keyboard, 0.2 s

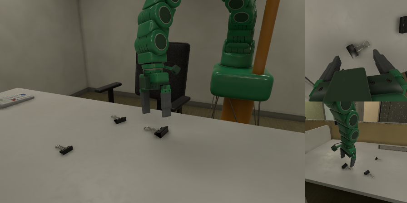R 12 263 578, 8 97 -25, -61 24 75, 94. Camera 1084, 0 37 93, 100 -1 0

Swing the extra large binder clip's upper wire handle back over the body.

> a7 f12 s3 i5 q13
